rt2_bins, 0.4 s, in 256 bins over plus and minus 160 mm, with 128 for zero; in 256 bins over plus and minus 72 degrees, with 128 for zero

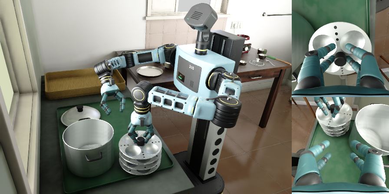R 527 12 170, 0 74 -68, 100 0 0, 50, tips 19 -33 131, 19 33 131, -19 33 131, -19 -33 131. L 488 206 135, 0 0 -100, -92 40 -1, 22, tips 19 19 131, 19 -19 131, -19 -21 132, -19 21 131. Base. Camera 848 902 767, -41 -77 -49, -89 45 4

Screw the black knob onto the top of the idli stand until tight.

0 128 128 128 128 128 128 141 128 128 128 128 128 128 128 128 128 128 128 128 128 128 128 128 128 127 204 128 128 128 128 128 128 128 130 127 128 126 127 128 128 128
